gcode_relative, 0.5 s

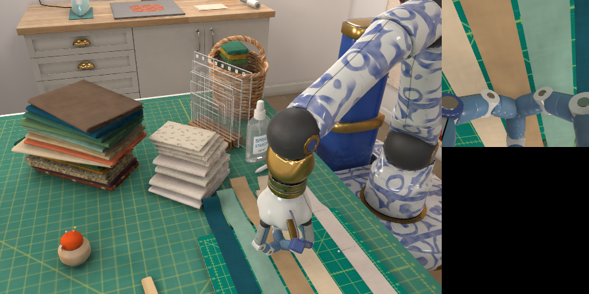R 205 -392 27, -8 5 -100, -69 -72 2, 0, tips 0 -6 132, 8 3 133, -6 4 133. Camera 632 -639 545, -81 25 -54, 30 96 1

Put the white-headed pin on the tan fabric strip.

G91 G1 X3.1 Y-2.0 Z-10.2 A0.0 B0.0 C0.0 S0.4
